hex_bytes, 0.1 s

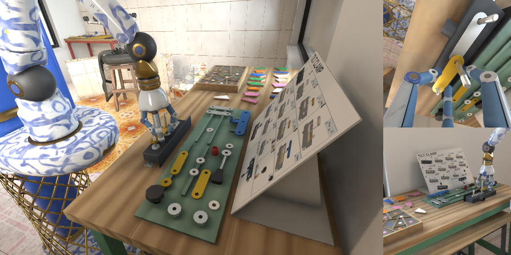R -116 334 526, 6 100 -3, 93 -6 -35, 39, tips 0 -20 147, 25 18 145, -26 18 145. Base. Camera 1246, -3 52 85, 100 6 0

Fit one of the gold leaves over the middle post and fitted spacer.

8017FE847800800800D4A800800800800800800800800800800800800
